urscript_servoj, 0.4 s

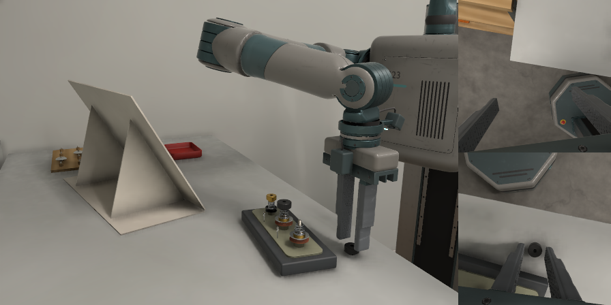R joints 101 4 -100 104 -81 79 -66, 479 99 30, 0 0 -100, 26 97 0, 36. L joints -16 129 24 122 124 -74 41, 446 372 197, 0 0 -100, 0 -100 0, 128. Torso joints 556. Base. Camera 1051 489 361, -60 -76 -26, -79 62 -1
servoj([1.7713, 0.0634, -1.7382, 1.8181, -1.4178, 1.3758, -1.1598]) # right
rq_move(183) # right
servoj([-0.2713, 2.2541, 0.4118, 2.1265, 2.1721, -1.2904, 0.7072]) # left
rq_move(0) # left
set_torso([0.556])
set_base([0.000, 0.000, 0.0000])

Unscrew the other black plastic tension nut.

servoj([1.8871, 0.1150, -1.7417, 1.8178, -1.3022, 1.3701, -0.3835]) # right
set_base([0.000, 0.000, -0.0001])
